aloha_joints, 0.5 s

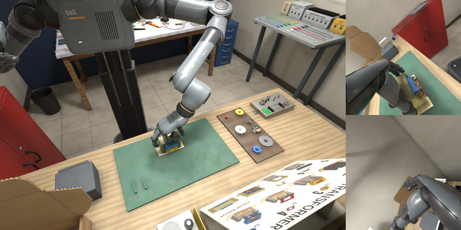R joints -6 52 23 144 -134 56 -62, 492 -186 413, 64 75 -13, 73 -66 -19, 96, tips 17 -13 122, 29 106 123, 6 107 125, -18 107 121. L joints 41 78 -59 112 104 -45 -49, 502 225 75, 2 1 -100, -22 98 1, 95, tips 16 9 123, 29 -102 125, 6 -102 125, -13 -41 63. Torso joints 787. Base. Camera 934 179 637, -70 10 -71, 18 98 -3
[0.723, 1.364, -1.033, 1.950, 1.821, -0.786, -0.848, 0.99, 0.016, 0.009, 0.123, 0.029, -0.102, 0.125, 0.006, -0.102, 0.125, -0.013, -0.041, 0.063, -0.099, 0.902, 0.401, 2.511, -2.333, 0.986, -1.084, 1.00, 0.017, -0.013, 0.122, 0.029, 0.106, 0.123, 0.006, 0.107, 0.125, -0.018, 0.107, 0.121, 0.787, 0.000, 0.000, 0.000]

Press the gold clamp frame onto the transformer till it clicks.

[0.665, 1.574, -0.927, 2.088, 1.933, -0.730, -0.936, 1.00, 0.017, 0.013, 0.122, 0.029, -0.107, 0.124, 0.006, -0.107, 0.125, -0.013, -0.041, 0.067, -0.100, 0.901, 0.402, 2.513, -2.334, 0.988, -1.083, 1.00, 0.017, -0.013, 0.122, 0.029, 0.106, 0.124, 0.006, 0.107, 0.125, -0.018, 0.107, 0.121, 0.787, 0.000, 0.000, 0.000]
